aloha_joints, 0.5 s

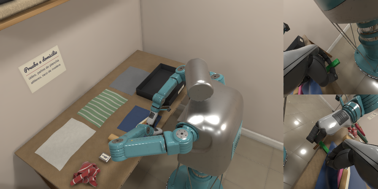R joints 80 28 -98 110 67 -43 0, 384 19 815, 0 0 -100, 8 100 0, 0, tips 15 44 124, 21 52 125, 4 50 125. L joints 94 40 -122 123 84 -29 -27, 308 74 797, 0 0 -100, 24 97 0, 4, tips 18 -32 107, 18 -59 108, 7 -45 62. Torso joints 267. Base. Camera -122 808 2006, 43 -60 -68, -84 -55 -6
[1.639, 0.696, -2.127, 2.143, 1.458, -0.499, -0.476, 0.05, 0.018, -0.032, 0.107, 0.018, -0.059, 0.108, 0.007, -0.045, 0.062, 1.397, 0.483, -1.715, 1.917, 1.177, -0.752, 0.006, 0.00, 0.015, 0.044, 0.124, 0.021, 0.052, 0.125, 0.004, 0.050, 0.125, 0.267, 0.000, 0.000, 0.000]

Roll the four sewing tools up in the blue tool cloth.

[1.628, 0.725, -2.134, 2.207, 1.353, -0.507, -0.387, 0.00, 0.017, -0.034, 0.106, 0.019, -0.052, 0.104, 0.007, -0.045, 0.063, 1.396, 0.483, -1.715, 1.916, 1.176, -0.752, 0.005, 0.00, 0.016, 0.048, 0.122, 0.021, 0.049, 0.124, 0.004, 0.049, 0.125, 0.266, 0.000, 0.000, 0.000]
